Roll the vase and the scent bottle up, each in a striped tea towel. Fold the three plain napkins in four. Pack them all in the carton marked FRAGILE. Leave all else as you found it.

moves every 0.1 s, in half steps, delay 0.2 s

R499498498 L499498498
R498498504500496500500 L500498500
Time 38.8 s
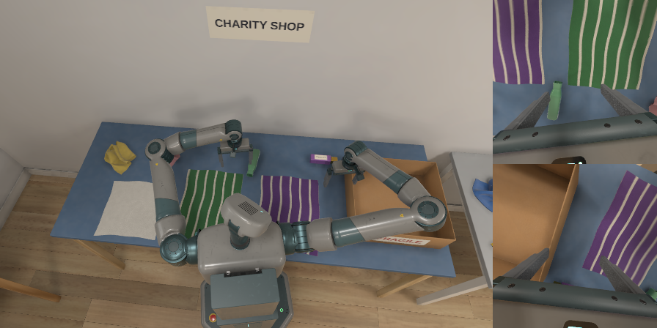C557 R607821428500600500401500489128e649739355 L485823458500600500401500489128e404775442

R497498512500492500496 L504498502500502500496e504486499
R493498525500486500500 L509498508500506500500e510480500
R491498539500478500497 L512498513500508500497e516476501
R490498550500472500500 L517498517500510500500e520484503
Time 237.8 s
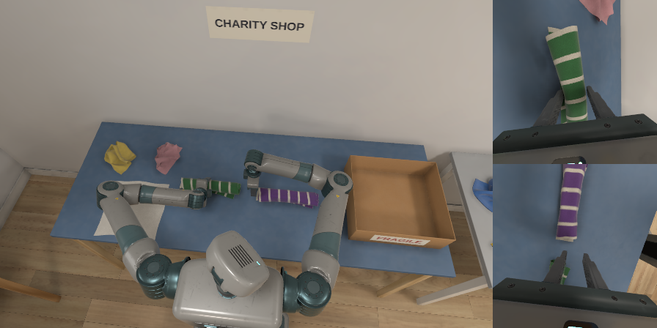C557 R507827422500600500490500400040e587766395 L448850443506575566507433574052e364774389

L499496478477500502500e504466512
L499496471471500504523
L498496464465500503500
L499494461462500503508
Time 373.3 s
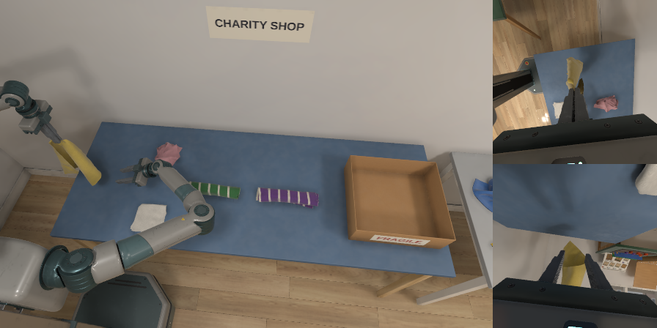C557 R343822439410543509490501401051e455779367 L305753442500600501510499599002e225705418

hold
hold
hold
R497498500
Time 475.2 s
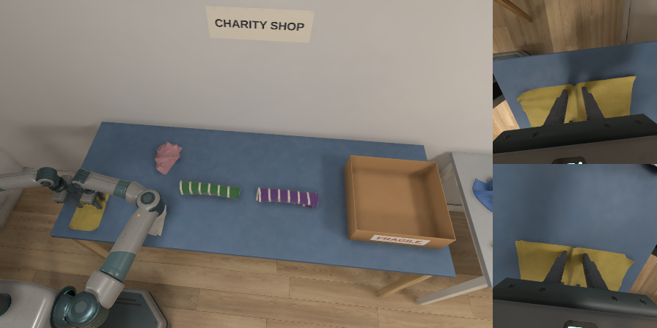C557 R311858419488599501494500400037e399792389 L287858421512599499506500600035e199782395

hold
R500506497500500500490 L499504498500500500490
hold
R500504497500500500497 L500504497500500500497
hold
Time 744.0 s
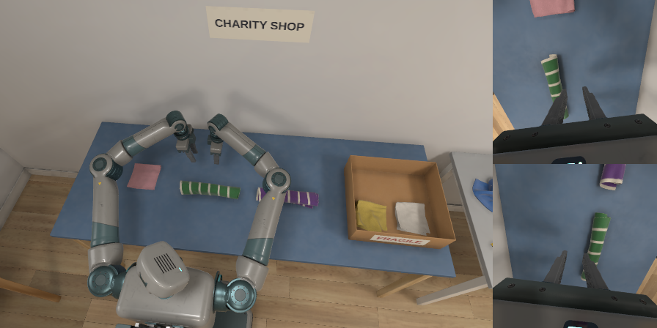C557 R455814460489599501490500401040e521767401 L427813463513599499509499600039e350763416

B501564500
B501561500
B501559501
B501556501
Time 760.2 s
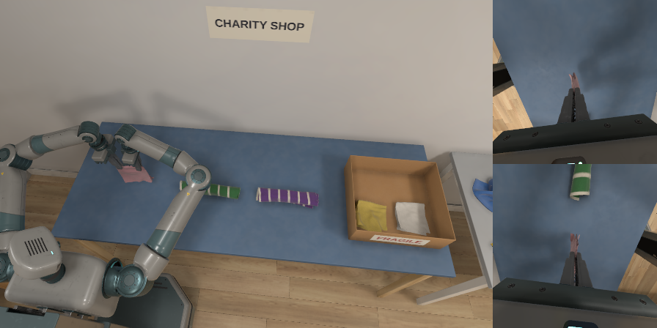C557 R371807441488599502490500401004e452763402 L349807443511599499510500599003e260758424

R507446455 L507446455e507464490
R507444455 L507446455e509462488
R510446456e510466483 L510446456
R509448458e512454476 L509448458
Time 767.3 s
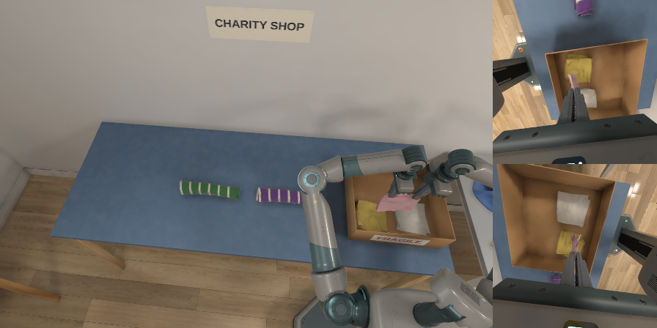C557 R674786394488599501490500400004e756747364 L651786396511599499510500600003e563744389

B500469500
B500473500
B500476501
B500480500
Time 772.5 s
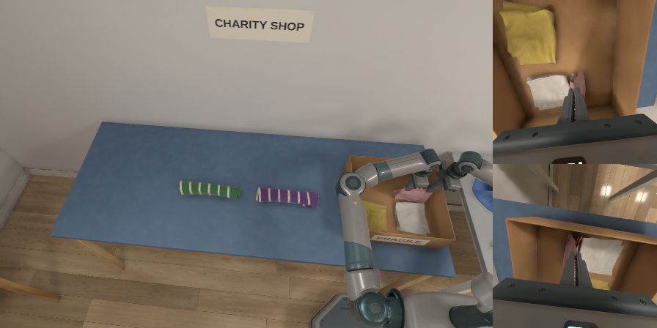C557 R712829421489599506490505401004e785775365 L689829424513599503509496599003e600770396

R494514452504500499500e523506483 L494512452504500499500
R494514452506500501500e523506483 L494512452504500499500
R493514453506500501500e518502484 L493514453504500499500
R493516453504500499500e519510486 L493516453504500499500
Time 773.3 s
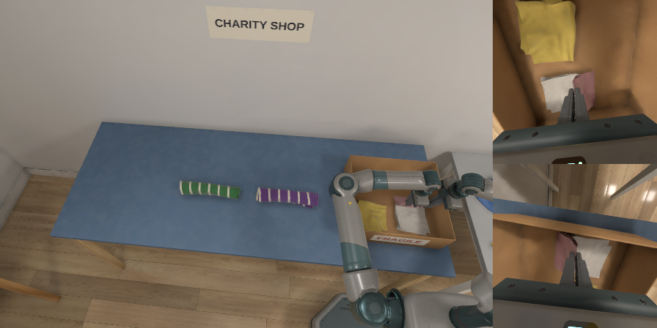C557 R710834406489599512490511401004e792777360 L688834408514599509509489599003e594770396

R493524460504500499500 L495526459
R493526460504500499500 L495526459504500499500
R495526459504500499500 L496526461504500499500
R496528461504500499500 L495528459504500499500
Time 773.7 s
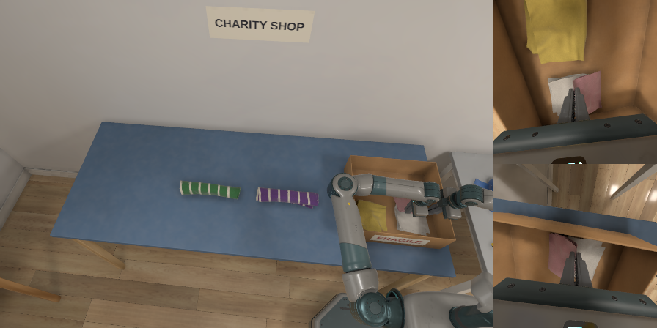C557 R709840398490598516490515402004e795780357 L687840400514598514509485598003e593772396

R496530461504500499500 L495530459504500499500
R494530462504500499500 L494530462504502499500
R494528465504500499500 L494528465504502499500
R493526468504500499500 L496526468504500499500
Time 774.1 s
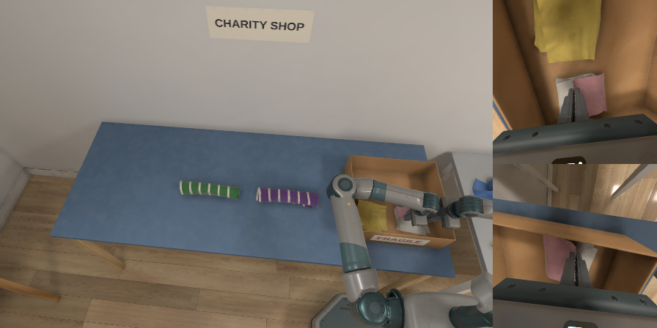C557 R709846391490598519490518402004e797783356 L686846393514598517509482598003e593775396

R495520474 L495522474
R497514480503498500500 L497516480503500500500
R499508488 L496508488
hold
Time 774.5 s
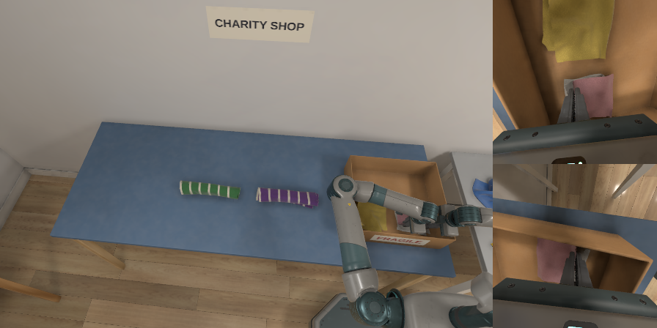C557 R708850387490597521490520403004e798786355 L686850389514597519509480597003e594777397

R498500497
hold
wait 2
R499498498502502499522 L499498498500500500523
hold
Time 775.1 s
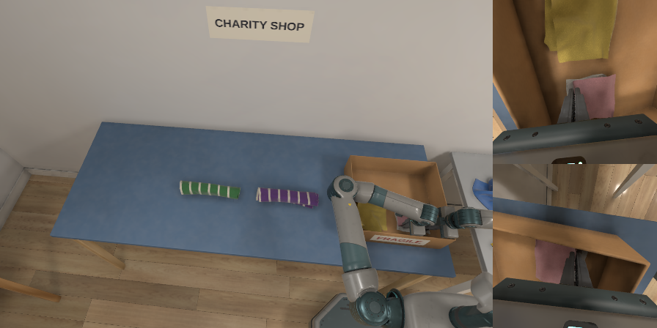C557 R708851386490597521491520403004e798786355 L686851388514597519509479597003e595777397

hold
hold
hold
hold
hold
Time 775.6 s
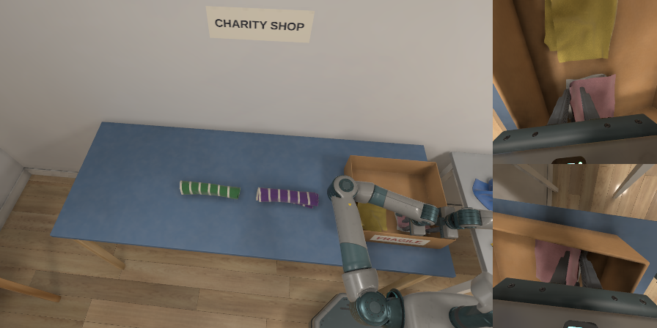C557 R709851386490597522490521403026e798786355 L686851388514597519509479597026e595777397

hold
hold
R499498498
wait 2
R498492491496498501500 L498492491497500500500
R497484485493498500500 L497484485493500500500
R497472482488498501500 L497472482488500501500
R495462484487500502500 L497462485486500501500
R496450491485500503500 L497452490486500501500
R496444495486500501503e495462504 L496446495487500500503
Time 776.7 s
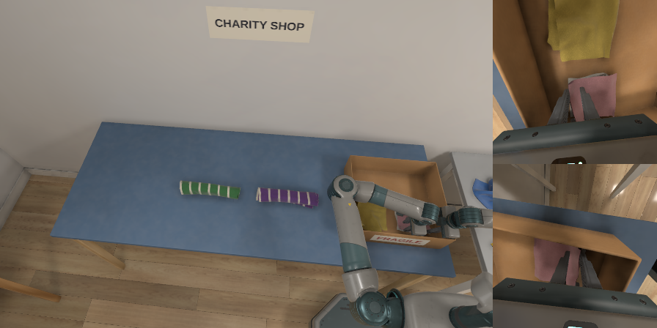C557 R708848384490598517491516402026e798784355 L686848386514598514509484598026e594775397

R498444501487500500500 L497442500488500501500
R500444503488500501505 L498444504488500501503
R498448507 L498446507
R498450511496500501503 L496450511496500501504
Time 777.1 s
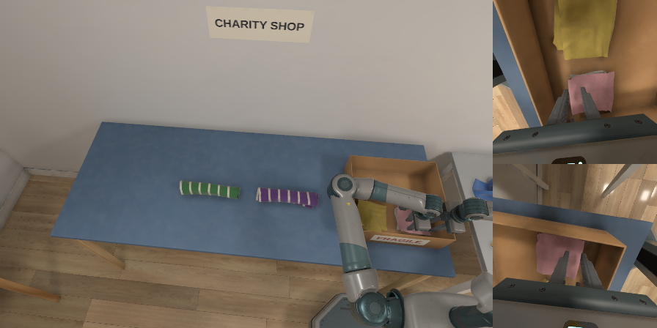C557 R708838383489599509490507401032e797777355 L685838385513599506509492599032e593771396

R498452514497500500500 L492452516497500500500
R496452518497500500504 L489454518497500500503
R497454522497500500500 L485456523e485474493
R497454527497500500503 L483454527497500500503e485476493
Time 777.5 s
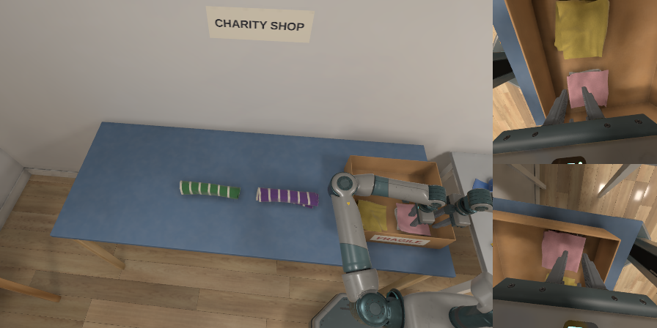C557 R708829386488599505490504401039e796773356 L685829388513599503509496599039e591767395

R498456531 L481456531
R498458534497500500503 L479458535497500500504
R496460538 L475460541498500501500
R496462538497500500503 L475462543498500501503
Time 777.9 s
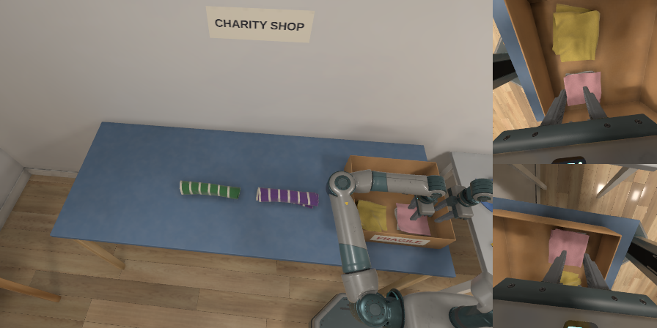C557 R708821391488599503490502400045e793769358 L682821393513599501510498600046e588763394

R497466540 L475466543
R496470538 L475470541498500501500
R497476532500500500500 L478476534
R498482524 L482482526
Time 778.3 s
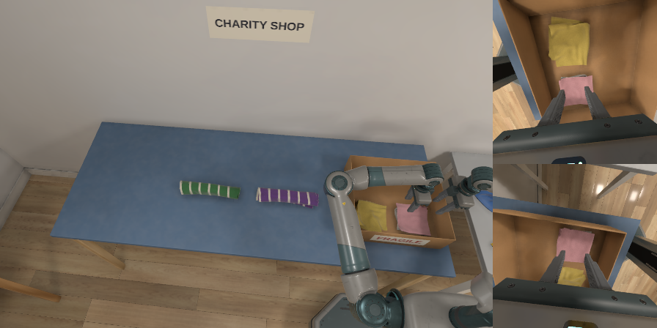C557 R708815398488599501491500400048e789766361 L678815401513599500510499600049e585761393

R498490514
R498494504
hold
hold
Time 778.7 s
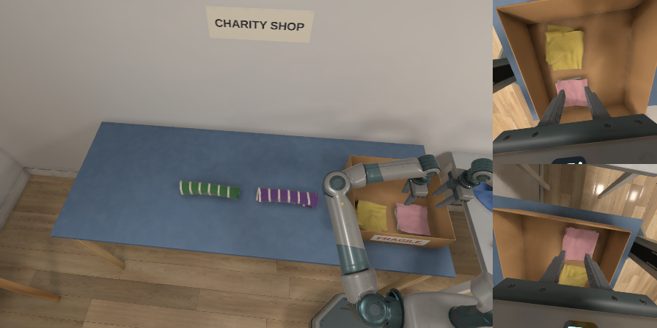C557 R707812403488599501491500400048e788766362 L675812406512599499510500600049e584761393

hold
hold
B500503500
B500509500
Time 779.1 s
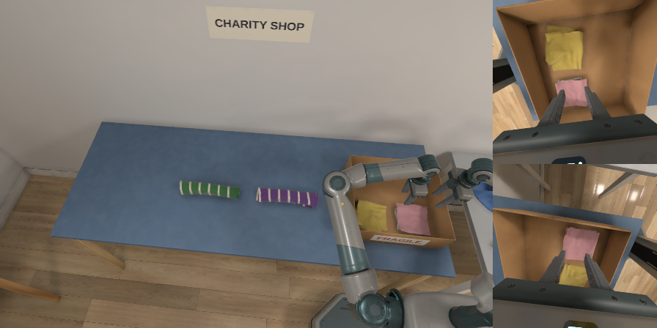C557 R707812403488599501491500400048e788765362 L675812406512599499510500600049e584761393

B500516500
B499522500
B499529499
B500535499
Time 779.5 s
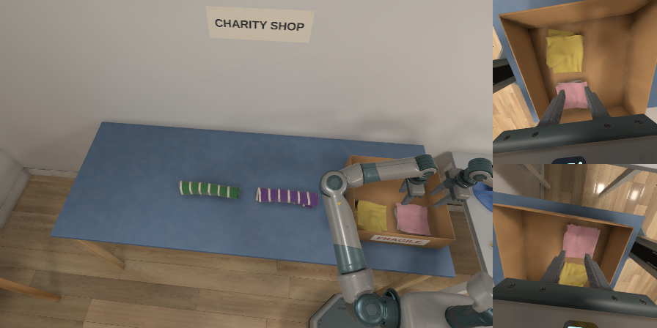C557 R701812403487599501491500400048e781765362 L669812406512599499510500600049e578761393

B500540500
L497498500499500498500 B499545500
B499550499
B499555499
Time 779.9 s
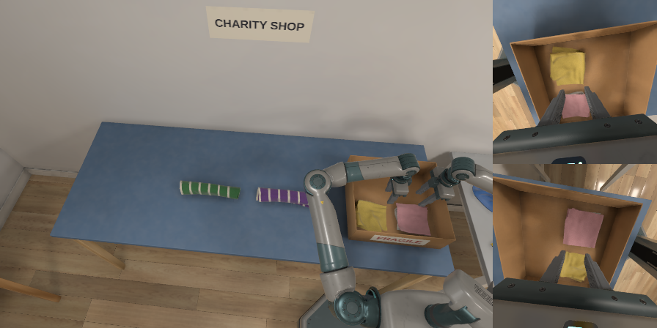C557 R687812404488599501490500400048e769765363 L655812408512599499510500600049e566761394

B499559500
B499563500
B499566499
B499568499
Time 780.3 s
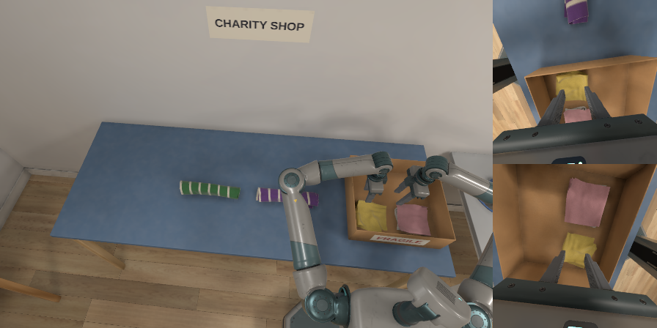C557 R659812406488599502490500400048e739765365 L626812409513599499510500599049e535761397

B498570499
R499498498 B498571499
B499572500
B499573500
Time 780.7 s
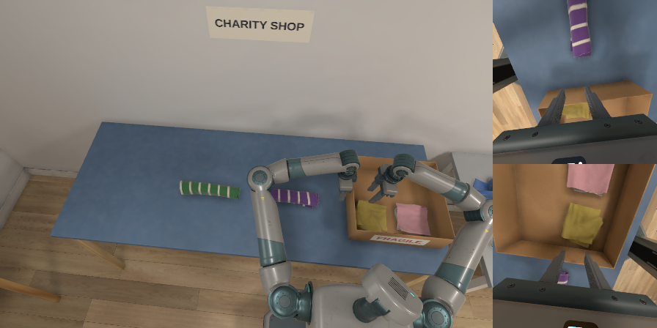C557 R629812408488599502490500401048e709765367 L596812412513599499510500599049e505761399

B499572499
B499571499
B499569500
B498567499
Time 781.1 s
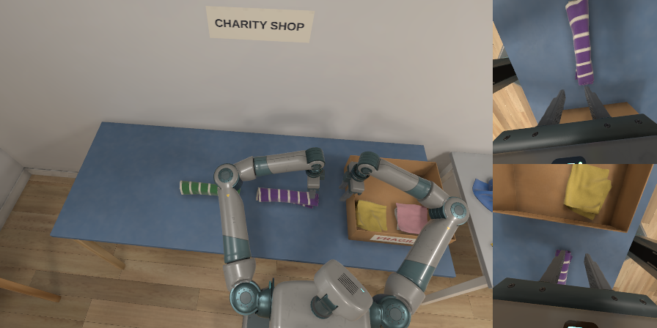C557 R597812411488599502490500401048e677766369 L565812414513599499511500599049e474761402

B498564499
B499561499
B499557500
B499553500
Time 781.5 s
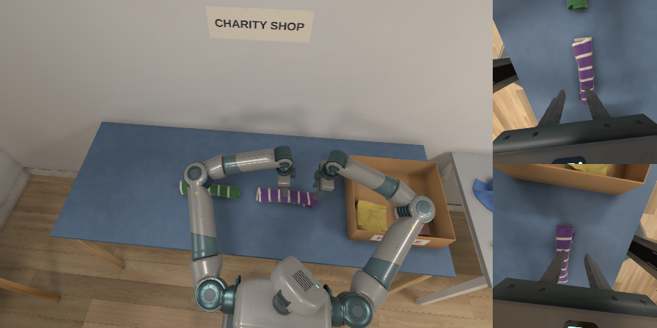C557 R569812413488599502489500401048e649765371 L537812416513599499511500599049e446761404

B499548500
B500542499
B500537499
B499531500
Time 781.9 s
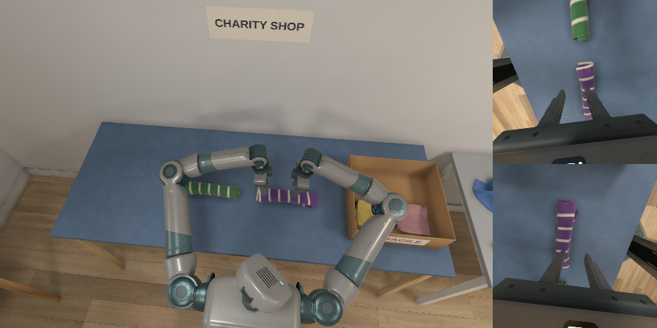C557 R547812415488599502489500401048e628765373 L515812418513599499511500599049e424761406

B499525500
B500519500
B500513500
hold
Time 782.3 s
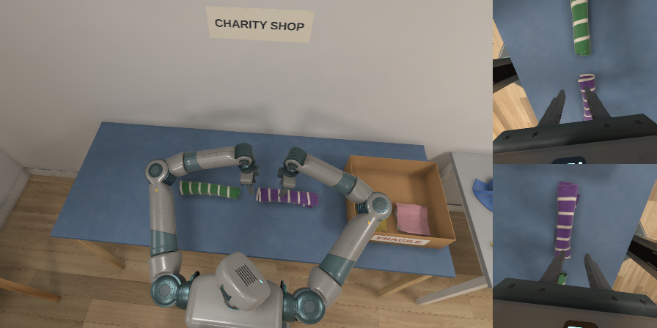C557 R536812416488599502489500401048e616765374 L504812419513599499511500599049e413761407

hold
hold
hold
hold
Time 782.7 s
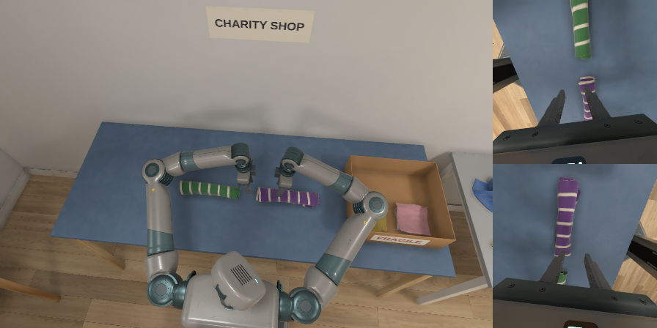C557 R535812416488599502489500401048e615765374 L503812419513599499511500599049e412761407

hold
hold
hold
R503502500500500500504 L488502501500500500503
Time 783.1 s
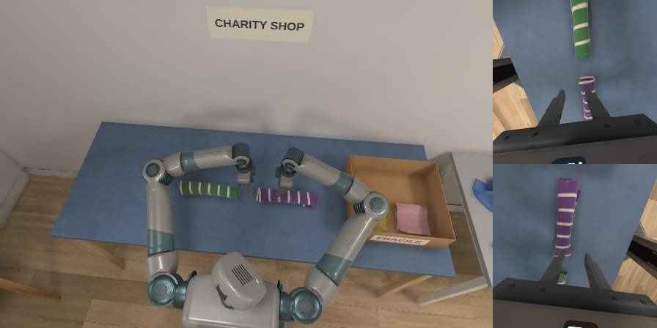C557 R535812416488599502489500401048e615765374 L503812419513599499511500599049e412761407

R504506502499500498508 L476506505501500502508
R508510507500500497500 L461510511
R510514510499500496513 L449514515500500503513
R514518512 L437518519501500504500
R517520513499500496506 L431522521499500506519
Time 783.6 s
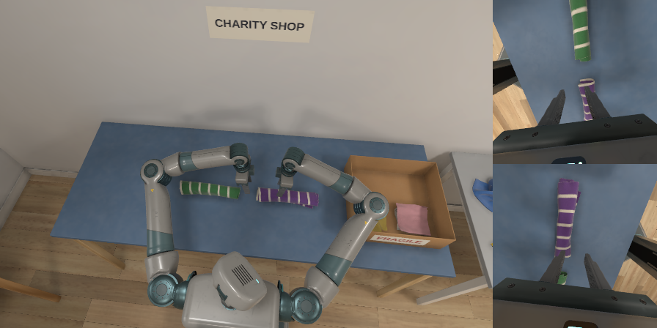C557 R536813417488599501489500401048e615766374 L500813420512599499511500599049e409762407

R518520514501500494500 L429522522501500504500
R518520514501500494505 L429520522501500504505
R517520513501500494500 L429520522502498506500e453510487
R517520513499500496505 L428522521500498507505
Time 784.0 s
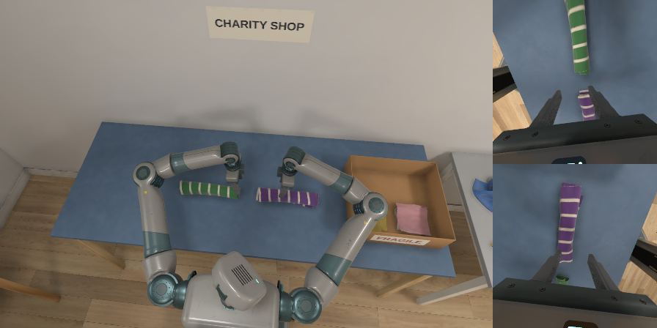C557 R540818420491600501489500401071e615768374 L486818425509600499511500599073e398766405

R517520513499498496500 L429520522
R518520514499498496505 L429522522501500504506
R516522515501500494500 L429522522501500504500
R516522515501500494505 L429522522502500506505
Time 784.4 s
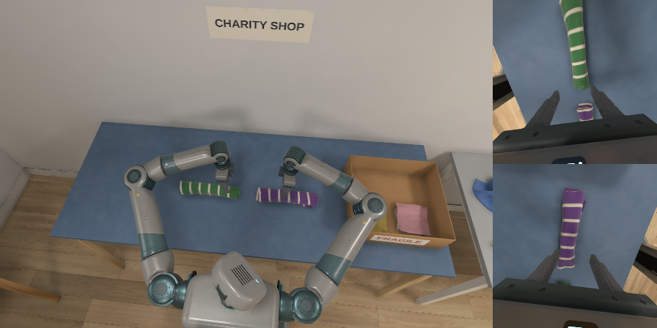C557 R543822422494600500490500400081e615770374 L473822429506600499510500599084e389768402

R517520513 L429520522
R518520514499500496504 L429520522501500504505
R518518514499500496500 L433518520499500506500e467512485
R514518512499500496500 L439518518499500506500e472506486
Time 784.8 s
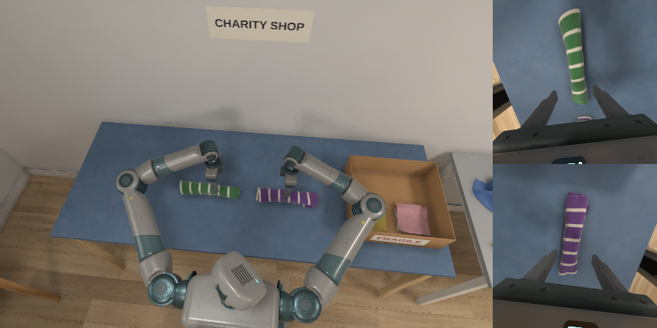C557 R545825425497600500490500400086e615772375 L462825433504600500510500599089e383771400

R513514508500500497500 L452514516501500504500
R511510504500500497500 L464510512
R507504502 L479502505
R503500500502500499503 L490500500501498502503
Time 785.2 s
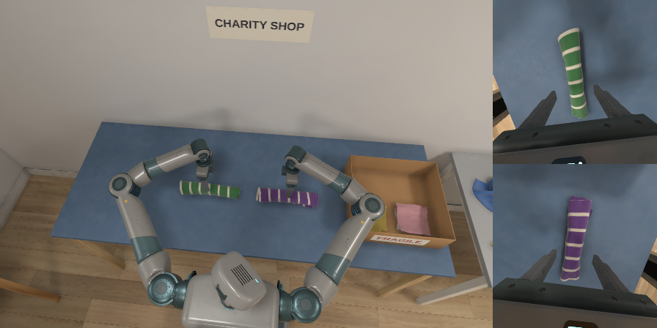C557 R549829428499600499490499400090e615774375 L450829437501600499510500599094e375773396

hold
hold
L502498499
hold
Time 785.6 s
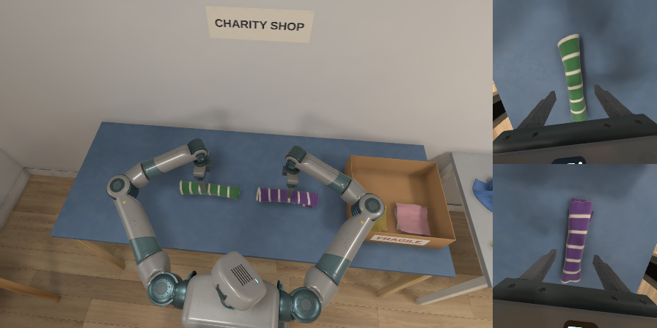C557 R549830428500600500490500400093e615774375 L448830438500600500510500600097e375773396

hold
hold
R499508498 L500506497500500500497
R498518497500500500497 L500518497500500500496
R499534496 L500532497
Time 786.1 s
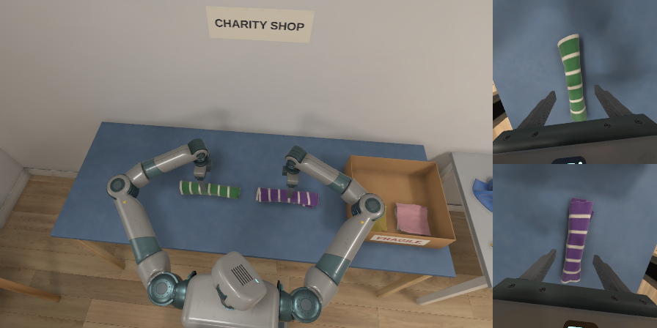C557 R549830428500600500490500400093e615774375 L448830438500600500509500600095e375773396

R500546497e501520502 L499544498500502500497
R500556497 L500554497
R500560497 L500560497500500500497
R500562497 L500562497
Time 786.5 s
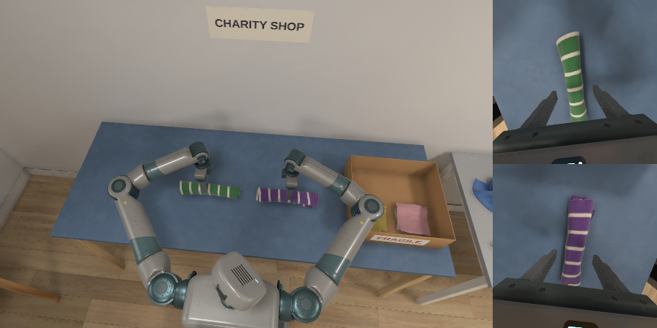C557 R549838428500600500490500400090e616777375 L448838438500600500510500599090e374777396

R500562497500500500497 L499562498
R500560497 L499558498
R499554498 L499554498500500500497
R499542498 L500544497e505520504
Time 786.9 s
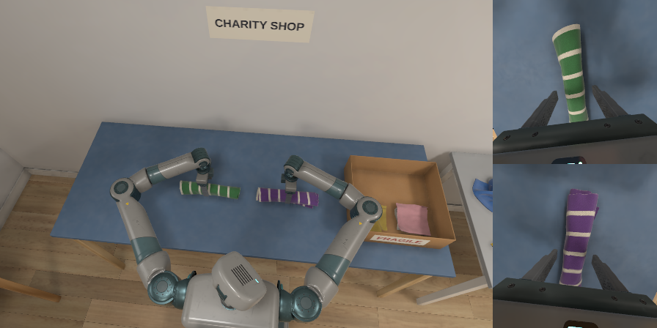C557 R549848428500600500490500400087e616782375 L448848438500600499510501600087e374782397

R499530498 L500532497
R500516497
L500506497
hold
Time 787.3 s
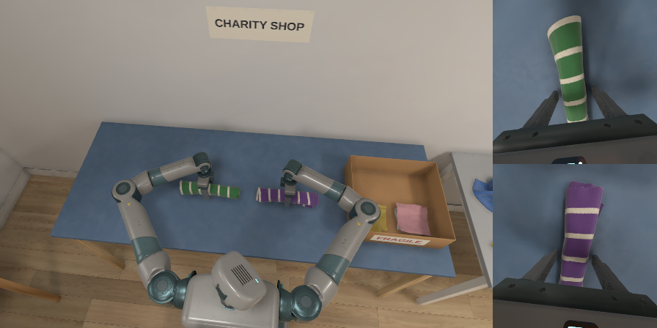C557 R549856428500600500490500400087e616787375 L448856438500600499510501600084e374786397

R499498498
hold
R499498498500500500495 L500498497503500500495
hold
R500498497500500500495 L499496498500500500495
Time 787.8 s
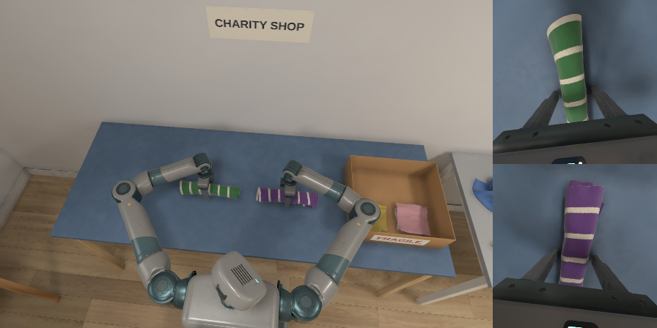C557 R549856428500600500490500400082e616788375 L448856438500600500510500600079e374786397

hold
R502498499500500500495 L500498500500500500495
hold
R499498498500500500495 L500498497500500500495
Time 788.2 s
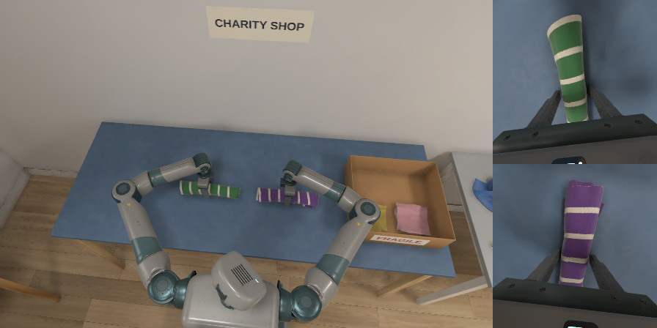C557 R549856428500600500490500400072e616788375 L448856438500600500510500600069e374786397

L500498497
R499498498500500500495 L500498497500500500495
hold
R500498497500500500495 L500498497500502500495
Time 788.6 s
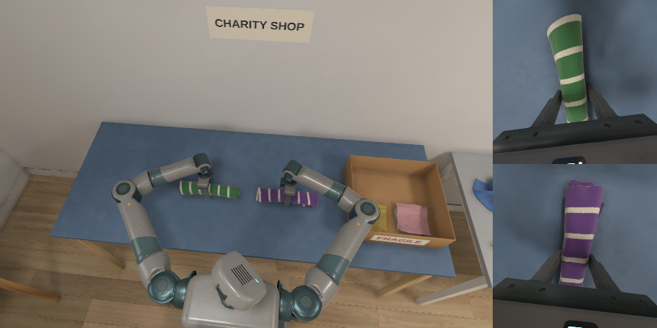C557 R549856428500600499490499400062e616788375 L448856438500600500510500600059e374786397

hold
R500498497502500499495 L499498498500500500495
hold
R499498498500500500495 L500498500500500500495
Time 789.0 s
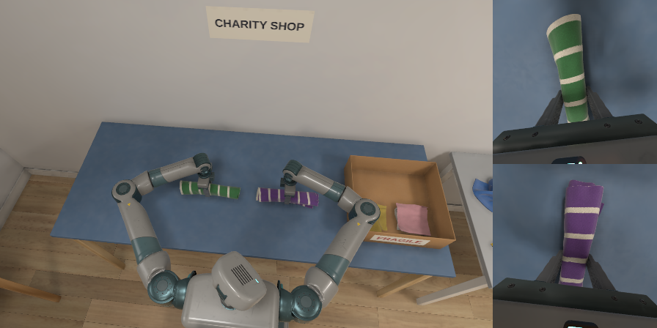C557 R549856428500600500490500400052e616788375 L448856438500600500510500599049e374786397

hold
R499500498500500500495 L502498499500500500495
hold
hold
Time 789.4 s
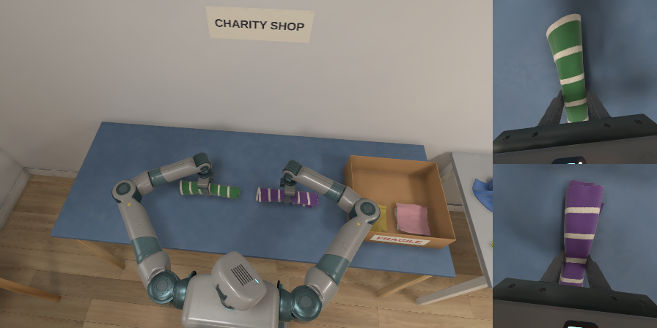C557 R549856428500600500490500400046e616787376 L448856438500600499510501599049e374786397

hold
R503502498500500500495
hold
hold
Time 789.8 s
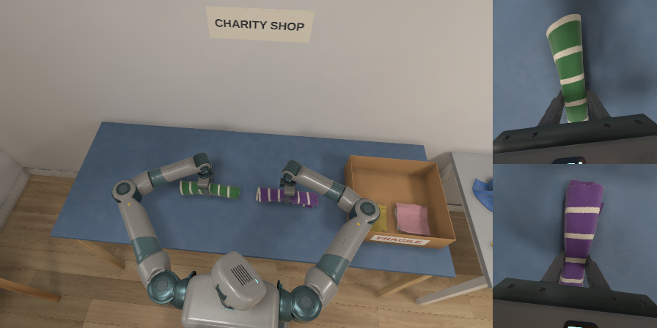C557 R549856428500600500490500400044e616788375 L448856438500600500510500599049e374786397

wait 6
R502494499 L502494499
R502488499 L502486499
R500478500500500500505 L502478499
R499468498 L500468497
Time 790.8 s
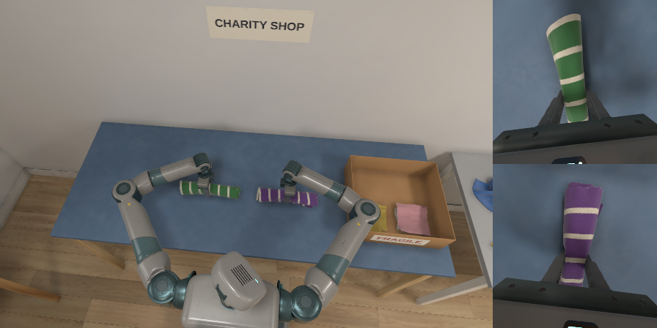C557 R549856428500600500490500400044e616787375 L449856438500600499510501599048e374786397

R498462497 L500462497502500499500
R498458497 L499458498
R500458497 L499458498
R499456498 L499460498
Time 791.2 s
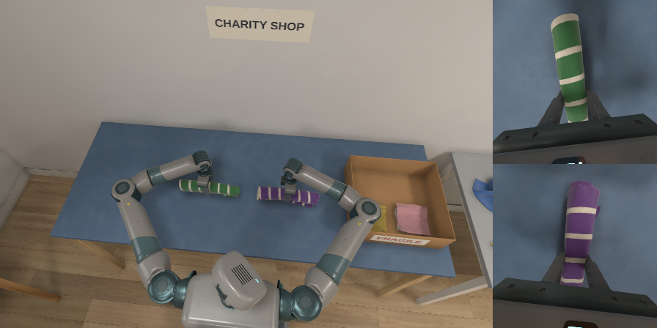C557 R549850428500600500490500400044e616785375 L449850438500600500510500599048e374783396

R499458498e494478505 L500460497
R500458497e494476502 L500460497
R500460497e494478502 L500460497e503478500
R500464497e496482501 L500466497
